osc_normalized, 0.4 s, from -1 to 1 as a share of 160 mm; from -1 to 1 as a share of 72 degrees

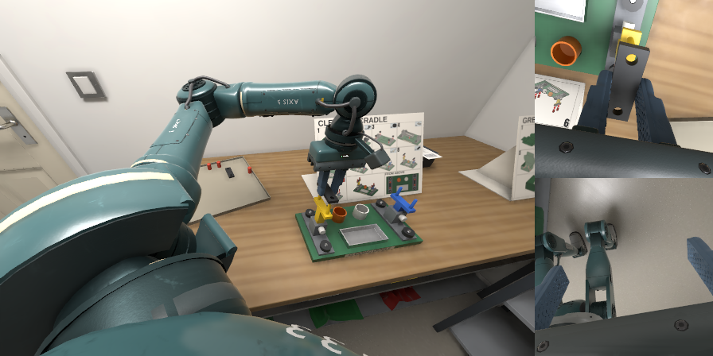R 329 -319 321, 0 0 -100, 0 -100 0, 110. L 409 219 185, 0 1 -100, -85 52 1, 23. Base. Head 49 37. Camera 86 66 466, 52 61 -60, 76 -65 0

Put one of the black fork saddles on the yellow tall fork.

[0.000, 0.000, 0.000, 0.000, 0.000, 0.000, -1.00, -0.004, -0.003, -0.026, -0.004, -0.005, 0.007, 0.71, 0.000, 0.000, 0.000, 0.000, 0.000]
